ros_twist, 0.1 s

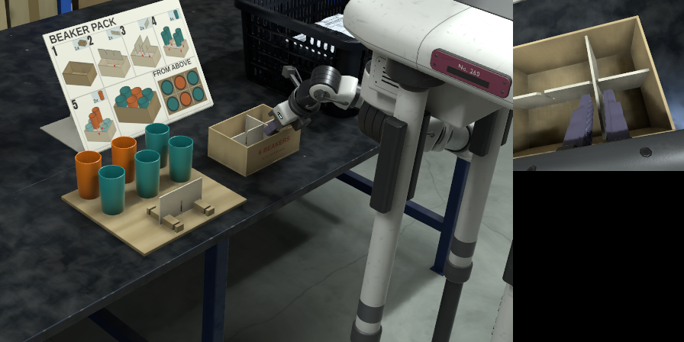R 655 -115 849, 63 3 -77, 4 -100 0, 14. Camera -577 1232 1842, 59 -62 -52, -70 -71 6

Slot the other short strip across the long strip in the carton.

twist: {linear: {x: 0.000, y: 0.020, z: 0.169}, angular: {x: 0.00, y: 0.00, z: 0.08}}
gripper: {position: 0.014}
